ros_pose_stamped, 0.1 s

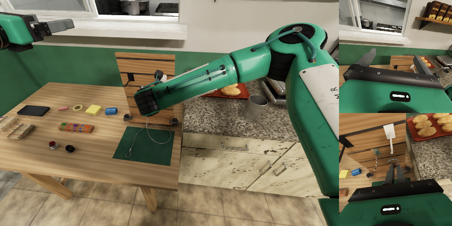R 644 26 283, 81 -13 -57, -16 -99 0, 8. L 583 297 592, 94 -33 -7, -33 -94 -3, 110. Camera 138 0 677, 72 -3 -69, -4 -100 0
right_pose: {position: {x: 0.6444, y: 0.0255, z: 0.2831}, orientation: {x: 0.883, y: -0.071, z: 0.463, w: 0.036}}
right_gripper: {position: 0.0085}
left_pose: {position: {x: 0.5829, y: 0.2974, z: 0.5916}, orientation: {x: 0.720, y: -0.133, z: 0.674, w: 0.104}}
left_gripper: {position: 0.1100}

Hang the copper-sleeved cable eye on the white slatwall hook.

right_pose: {position: {x: 0.6485, y: 0.0255, z: 0.2821}, orientation: {x: 0.883, y: -0.071, z: 0.463, w: 0.036}}
right_gripper: {position: 0.0001}
left_pose: {position: {x: 0.5830, y: 0.2973, z: 0.5915}, orientation: {x: 0.719, y: -0.134, z: 0.674, w: 0.103}}
